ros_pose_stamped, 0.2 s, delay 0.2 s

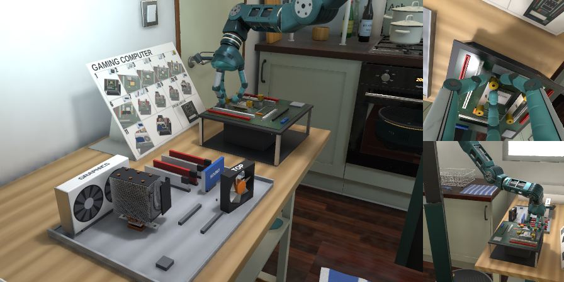R 434 -347 140, 0 -1 -100, -63 -78 1, 30, tips 0 -23 152, 20 12 153, -20 12 152. Base. Camera 487 759 488, 0 -91 -41, -100 0 0
pose: {position: {x: 0.4344, y: -0.3474, z: 0.1403}, orientation: {x: 0.943, y: -0.331, z: 0.000, w: 0.004}}
gripper: {position: 0.0300}
thumb: {thumb_x: 0.0000, thumb_y: -0.0233, thumb_z: 0.1524}
index: {index_x: 0.0203, index_y: 0.0117, index_z: 0.1525}
middle: {middle_x: -0.0201, middle_y: 0.0116, middle_z: 0.1521}
base: {forward: 0.0000, left: 0.0000, turn_left: 0.000}

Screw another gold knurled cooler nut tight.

pose: {position: {x: 0.4340, y: -0.3468, z: 0.1423}, orientation: {x: 0.994, y: 0.090, z: 0.034, w: 0.044}}
gripper: {position: 0.0303}
thumb: {thumb_x: 0.0000, thumb_y: -0.0235, thumb_z: 0.1525}
index: {index_x: 0.0203, index_y: 0.0123, index_z: 0.1526}
middle: {middle_x: -0.0205, middle_y: 0.0114, middle_z: 0.1522}
